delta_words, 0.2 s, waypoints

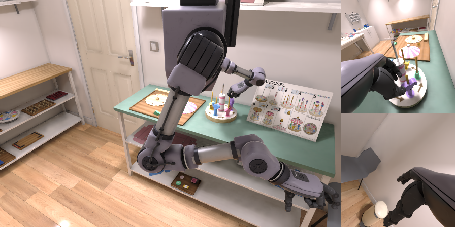R 376 579 421, 32 92 -21, 93 -35 -12, 96, tips 15 -10 123, 26 103 125, 5 104 125, -11 40 66, -27 37 60. L 405 723 1392, -3 93 37, 99 -1 11, 25, tips 15 -27 124, 22 -67 125, 5 -67 125, -11 -40 66, -27 -37 59. Base. Camera 885, -2 52 85, 100 4 0

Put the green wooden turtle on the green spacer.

R right 0 close 26t500517501i499489500m500483500r500500500l500500500 L right 38 up 1 near 36 tipaway 7 ccw 11 tipright 15 open 1t500501500i500500500m500499500r500500500l500500500 B499500500
